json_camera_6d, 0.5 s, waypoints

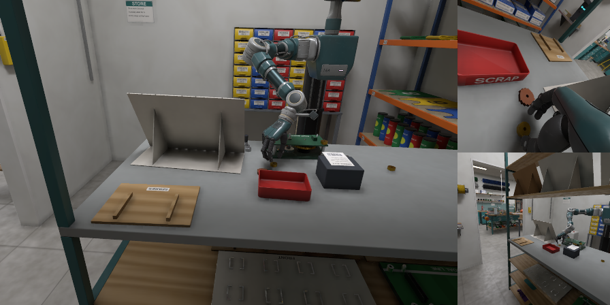R 175 15 1029, -2 92 38, -82 20 -53, 36, tips 15 21 124, 24 72 126, 6 72 125, -10 40 66, -21 39 60. Base. Camera 455, 2 -92 -39
{"arm": {"position": [0.175, 0.015, 1.029], "rotation": [0.565, 0.326, -0.758, -0.825, 0.198, -0.530], "gripper": 0.036, "thumb": [0.015, 0.021, 0.124], "index": [0.024, 0.072, 0.126], "middle": [0.006, 0.072, 0.125], "ring": [-0.010, 0.040, 0.066], "little": [-0.021, 0.039, 0.060]}, "base": [0.000, 0.000, 0.000]}

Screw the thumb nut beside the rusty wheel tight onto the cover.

{"arm": {"position": [0.174, 0.037, 1.038], "rotation": [0.564, 0.327, -0.758, -0.825, 0.198, -0.529], "gripper": 0.026, "thumb": [0.015, 0.027, 0.124], "index": [0.024, 0.066, 0.126], "middle": [0.006, 0.067, 0.125], "ring": [-0.010, 0.040, 0.066], "little": [-0.021, 0.039, 0.059]}, "base": [0.000, 0.000, 0.000]}
